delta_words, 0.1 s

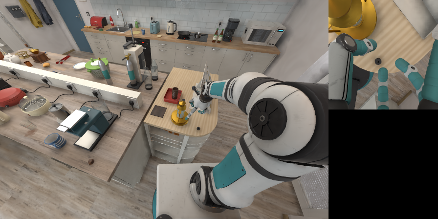R 232 577 511, 1 93 36, 89 15 -42, 43, tips 0 -30 147, 111 -36 131, 17 24 146, -18 24 146, -113 -36 129. Base. Camera 777, 0 76 65, 100 0 0

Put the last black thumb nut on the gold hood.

R right 20 down 39 near 27 tipnear 6 ccw 2i502499498m500500500r500500500l500500500 B500500500
